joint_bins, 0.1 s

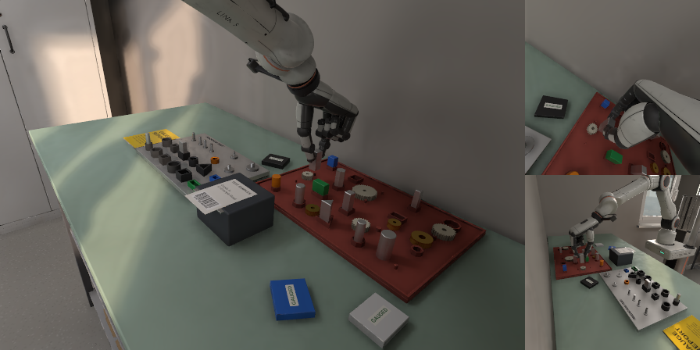R joints -11 39 77 -25 30 18, 837 149 88, 6 1 -100, 100 -1 6, 4, tips 21 48 176, 23 83 178, 9 63 90, -14 60 80, -31 59 72. Torso joints 479. Base. Camera 278 -320 394, 57 68 -46, 78 -63 3

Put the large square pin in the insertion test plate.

122 120 141 118 125 144 0 128 128 128 128 128 128 128 128 128 128 128 128 128 128 128 128 128 128 128
